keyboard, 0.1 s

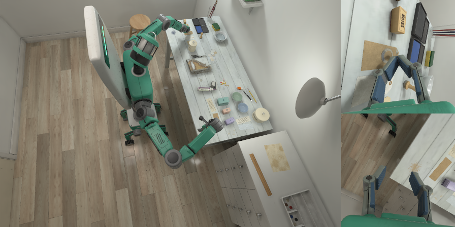R 326 1207 387, -15 97 21, 82 0 57, 50. L 304 1394 1584, 52 62 58, 41 -78 47, 1. Base. Camera 1441, 7 92 38, 100 -7 0

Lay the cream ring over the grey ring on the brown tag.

L> d1 f4 w1 l1 x1
